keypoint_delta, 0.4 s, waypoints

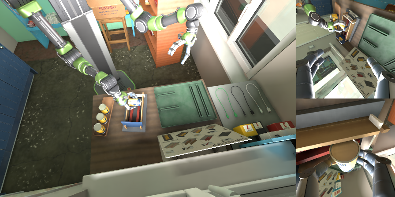R -128 838 388, 59 80 12, 3 -17 98, 46, tips 0 -31 145, 12 32 147, -12 32 147. L 150 595 563, -53 56 -64, 68 73 9, 109, tips 0 64 146, 12 -62 147, -12 -62 147. Base. Camera 1734, -3 90 44, 100 4 0

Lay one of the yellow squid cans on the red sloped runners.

R499522499501497515500502486t500521494i500482496m500481496 L500500500503503500497497499t500500500i500500500m500500500 B500500500
